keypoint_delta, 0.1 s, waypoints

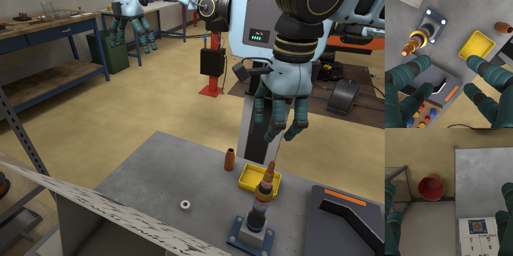R -185 207 724, 0 100 0, 88 0 -48, 112, tips 19 -66 131, 19 66 131, -19 66 131, -19 -66 131. L 154 252 350, 0 100 1, -8 -1 100, 38, tips 19 27 131, 19 -27 131, -19 -26 131, -19 26 131. Base. Camera 554, 0 59 81, 100 0 0

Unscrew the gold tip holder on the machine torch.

R500501500t500500500i500500500m500500500r500500500 L510510442509501501491499491t500501500i500500500m500500500r500499500 B500500500
